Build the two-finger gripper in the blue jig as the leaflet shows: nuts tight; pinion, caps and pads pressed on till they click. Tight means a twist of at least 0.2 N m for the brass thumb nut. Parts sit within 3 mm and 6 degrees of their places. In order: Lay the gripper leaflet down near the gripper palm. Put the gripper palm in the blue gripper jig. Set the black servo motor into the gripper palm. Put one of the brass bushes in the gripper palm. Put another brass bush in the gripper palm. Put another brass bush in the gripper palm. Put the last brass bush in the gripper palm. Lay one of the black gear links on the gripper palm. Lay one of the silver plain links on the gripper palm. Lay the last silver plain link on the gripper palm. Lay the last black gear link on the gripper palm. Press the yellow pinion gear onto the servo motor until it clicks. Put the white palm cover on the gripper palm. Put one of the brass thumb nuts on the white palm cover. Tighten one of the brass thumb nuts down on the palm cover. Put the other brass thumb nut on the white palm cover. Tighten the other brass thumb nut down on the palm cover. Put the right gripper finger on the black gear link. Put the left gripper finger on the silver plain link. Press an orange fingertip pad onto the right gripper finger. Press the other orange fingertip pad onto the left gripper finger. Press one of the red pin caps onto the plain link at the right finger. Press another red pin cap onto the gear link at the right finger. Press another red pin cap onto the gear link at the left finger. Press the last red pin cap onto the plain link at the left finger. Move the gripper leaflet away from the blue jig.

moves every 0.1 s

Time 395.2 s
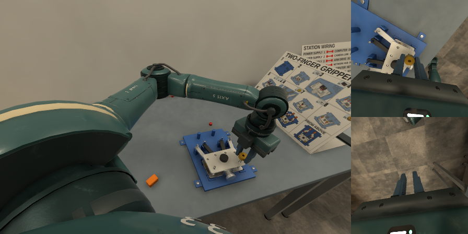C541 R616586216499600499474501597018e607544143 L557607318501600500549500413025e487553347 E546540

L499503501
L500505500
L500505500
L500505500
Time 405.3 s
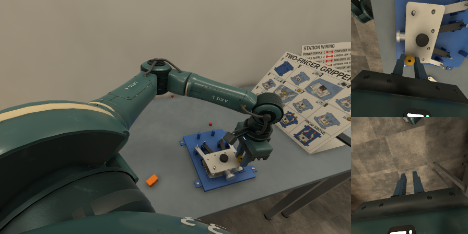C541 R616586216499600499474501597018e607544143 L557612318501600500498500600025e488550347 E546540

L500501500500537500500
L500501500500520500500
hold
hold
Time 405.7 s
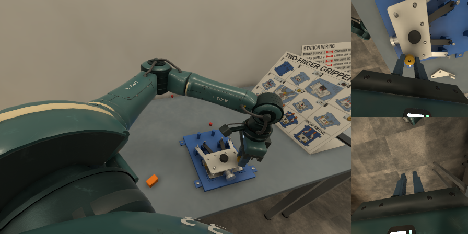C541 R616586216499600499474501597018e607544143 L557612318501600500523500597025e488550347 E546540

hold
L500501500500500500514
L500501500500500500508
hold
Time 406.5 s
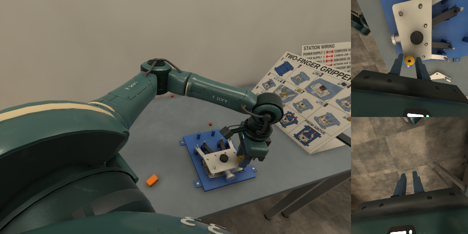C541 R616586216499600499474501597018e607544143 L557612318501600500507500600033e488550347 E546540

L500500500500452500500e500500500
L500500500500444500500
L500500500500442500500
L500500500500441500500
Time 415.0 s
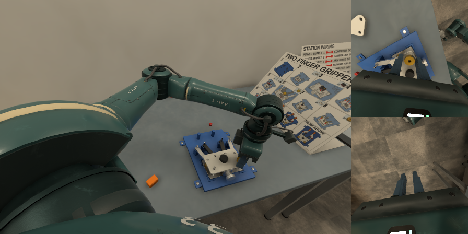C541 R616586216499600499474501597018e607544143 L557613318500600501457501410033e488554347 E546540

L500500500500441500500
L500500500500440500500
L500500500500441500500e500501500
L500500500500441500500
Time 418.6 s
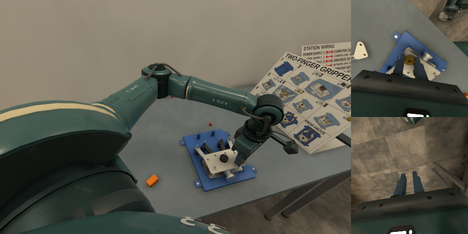C541 R616586216499600499474501597018e607544143 L557613318500600501414501448025e488553347 E546540

L500501501500559500500
L500501500500559500500
L500501500500559500500e499494501
L500501500500559500500
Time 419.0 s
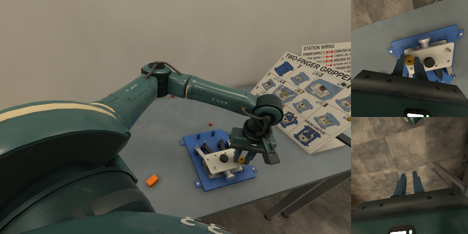C541 R616586216499600499474501597018e607544143 L557613318501600501405501532025e488551347 E546540

L500501500500560500500
L500501500500559500500
L500501500500558500500
L500501500500558500500
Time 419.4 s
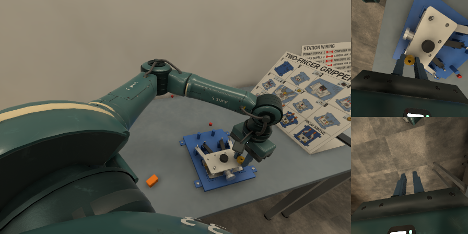C541 R616586216499600499474501597018e607544143 L557613318501600500454500589025e488550347 E546540

L500501500500551500500
L500501500500541500500
L500501500500523500500
L500501500500509500500
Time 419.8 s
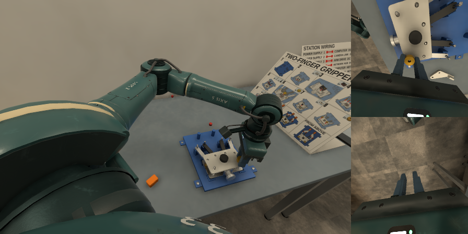C541 R616586216499600499474501597018e607544143 L557613318501600500522500598025e487550347 E546540

hold
hold
L500501500500500501515
L500501500500500501508
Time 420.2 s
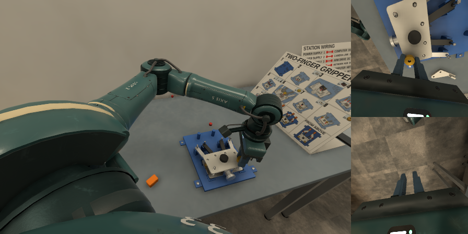C541 R616586216499600499474501597018e607544143 L557613318501600500524500597026e488550347 E546540

L500500500500499500500
hold
L500499500500498500500
L500500501500486500500
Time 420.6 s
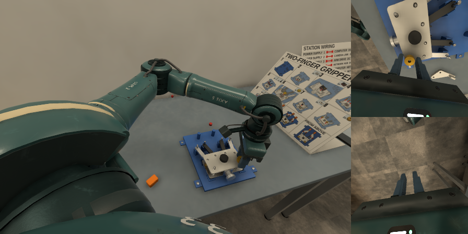C541 R616586216499600499474501597018e607544143 L557613318501600500523500597033e488550347 E546540

L501500500500470500500
L500500500500457500500e500499500
L500500500500449500500
L500500500500446500500
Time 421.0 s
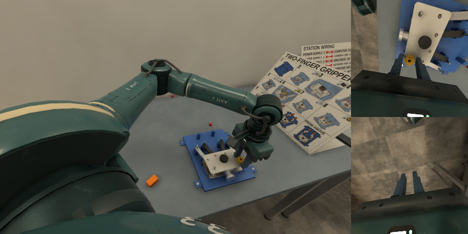C541 R616586216499600499474501597018e607544143 L557613318501600500465500594033e488550347 E546540

L500501500500445500500
L500500500500444500500
L500500500500444500500
L500500500500445500500
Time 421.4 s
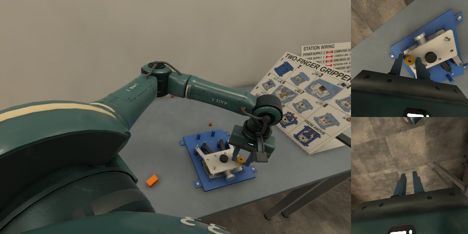C541 R616586216499600499474501597018e607544143 L557613318501600500408501539033e488552347 E546540

L500500500500445500500
L500500500501445500500e501499500
L500500500501445500500
L500500500500445500500
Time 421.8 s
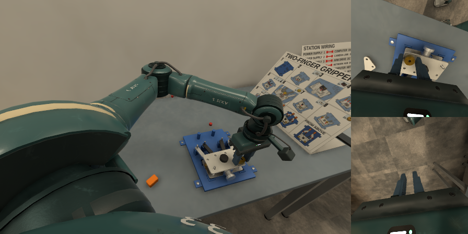C541 R616586216499600499474501597018e607544143 L557613318500600501409501460033e488552347 E546540

L500500500500445500500
L500500500500445500500
L500500500500445500500
L499500500500445500500
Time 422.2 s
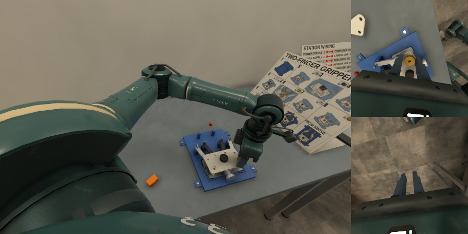C541 R616586216499600499474501597018e607544143 L557613318500600500467500406033e488554347 E546540

L500500500500445500500
L500500500500445500500
L500500500500445500500
L500500500501445500500
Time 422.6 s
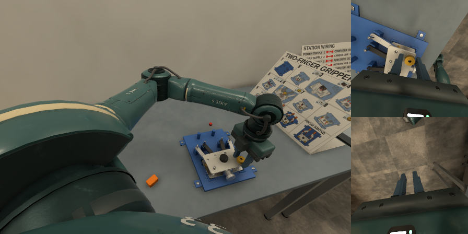C541 R616586216499600499474501597018e607544143 L557613318500600500546500411033e487556347 E546540

L500500500501446500500
L500500499500453500500
L500500500500463500500
L500500500500478500500
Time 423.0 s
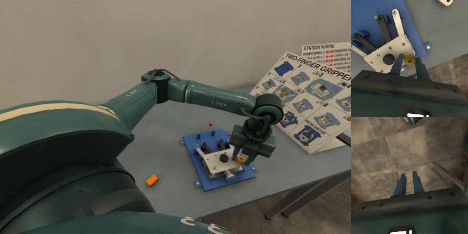C541 R616586216499600499474501597018e607544143 L557613318500600500592500460033e487557346 E546540

L500500500500492500485
hold
hold
hold
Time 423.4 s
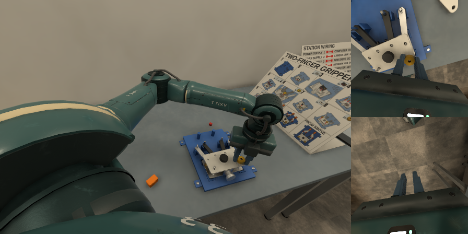C541 R616586216499600499474501597018e607544143 L557613318500600500594500467025e487558346 E546540

L500500500500502500500
L500500500500514500500e502495500
L500500500500530500504
L500501500500543500500
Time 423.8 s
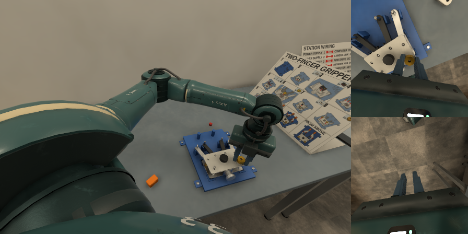C541 R616586216499600499474501597018e607544143 L557613318500600500585500448025e487556347 E546540

L500501500500550500500
L500501500500553500500
L500501500500555500500
L500501500500555500500
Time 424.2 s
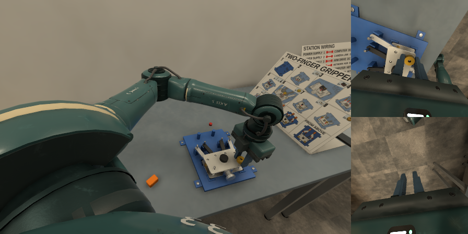C541 R616586216499600499474501597018e607544143 L557613318500600500525500403025e488555347 E546540

L500501500500555500500
L500501501500554500500
L500501501500555500500e502493500
L500501501500555500500
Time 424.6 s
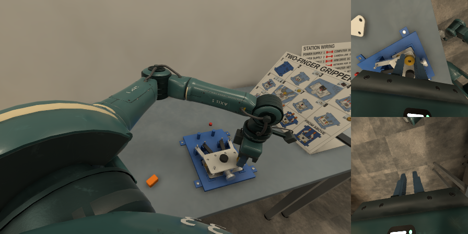C541 R616586216499600499474501597018e607544143 L557613318500600500456500410025e488553347 E546540

L500501501500555500500
L500501501500555500500
L500501501500555500500
L500501501500555500500
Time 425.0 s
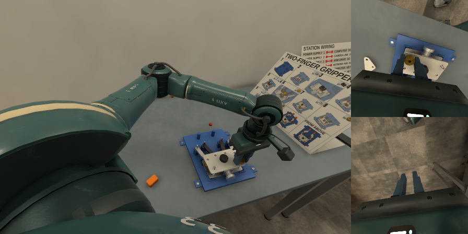C541 R616586216499600499474501597018e607544143 L557613318501600500402501479025e488552347 E546540

L500501501500555500500
L500501501500555500500
L500501501500554500500
L500501501500555500500e501495500
